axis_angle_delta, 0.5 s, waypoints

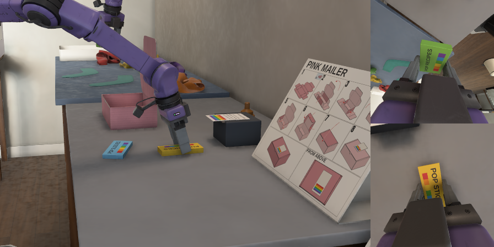R 629 -401 19, 29 2 -96, 7 -100 0, 49. L 503 296 251, -13 26 -96, -91 -42 0, 60. Base. Camera 304 -1638 401, 25 94 -24, 97 -26 1

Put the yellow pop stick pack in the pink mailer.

right position: -1.9 5.0 4.5; rotation: -0.08 0.13 0.99 11.7; gripper: 4.6
left position: -0.1 0.1 0.0; rotation: 0.52 -0.78 -0.34 0.4; gripper: 5.7
base: 0.0 0.0 0.0
